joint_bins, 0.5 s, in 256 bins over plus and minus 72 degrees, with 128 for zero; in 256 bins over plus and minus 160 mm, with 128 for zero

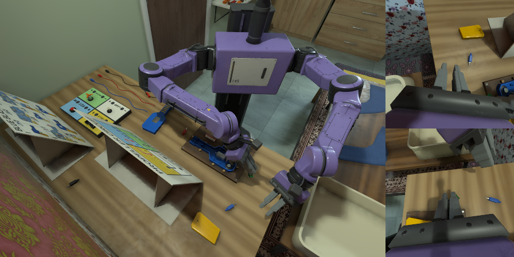R joints 104 43 78 100 90 54 -22, 574 -43 88, 31 56 -76, 88 -48 0, 8. L joints 103 11 70 53 108 57 -36, 708 -16 87, 36 -49 -79, -81 -58 -1, 17. Torso joints 579. Base. Camera 902 -247 707, -63 -1 -78, -3 100 1

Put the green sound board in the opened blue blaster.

145 122 115 150 67 163 231 14 128 128 128 128 128 128 128 46 129 128 128 128
